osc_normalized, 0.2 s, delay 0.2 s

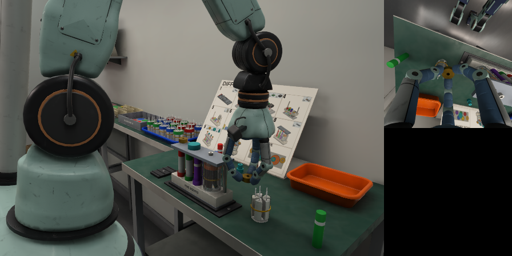R 274 -112 117, 1 1 -100, 20 98 1, 20, tips 0 -18 146, 16 9 146, -15 9 146. Base. Camera -169 -441 360, 63 73 -25, 76 -65 0

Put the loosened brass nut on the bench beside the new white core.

[-0.034, -0.165, -0.121, 0.001, -0.012, -0.608, 0.93, 0.000, 0.000, 0.000, 0.000, 0.000, 0.000, 0.000, 0.000, 0.000, 0.000, 0.000, 0.000]
